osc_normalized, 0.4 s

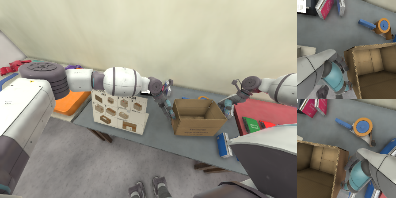R 309 -547 183, -60 67 -45, 49 -14 -86, 40, tips 21 28 153, 30 88 155, 6 89 154. L 387 -248 182, -84 -31 -44, -49 10 87, 40, tips 21 -28 153, 30 -88 154, 6 -88 155. Base. Head -14 52. Camera 118 -19 769, 60 -15 -78, -25 -97 0

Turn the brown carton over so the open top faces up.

[0.000, 0.000, 0.000, 0.000, 0.000, 0.000, 0.32, 0.000, 0.000, 0.000, 0.000, 0.000, 0.000, 0.000, 0.000, 0.000, 0.000, 0.000, 0.000, 0.000, 0.000, 0.000, 0.33, 0.000, 0.000, 0.000, 0.000, 0.000, 0.000, 0.000, 0.000, 0.000, 0.000, 0.000, 0.000, 0.000, 0.000]
